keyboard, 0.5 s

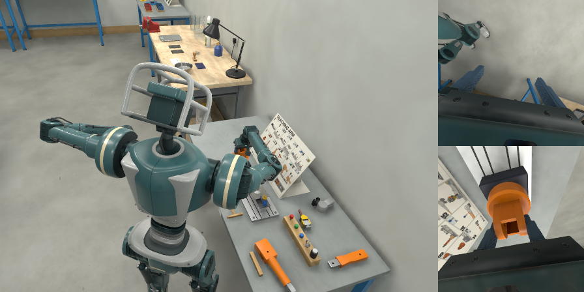R 173 1052 1293, -13 91 39, -95 0 -31, 52. L -380 1026 1100, 0 100 0, -46 0 89, 110. Base. Camera 1956, 3 62 78, 100 -5 0

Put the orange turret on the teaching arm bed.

R> d1 f7 s1 x10
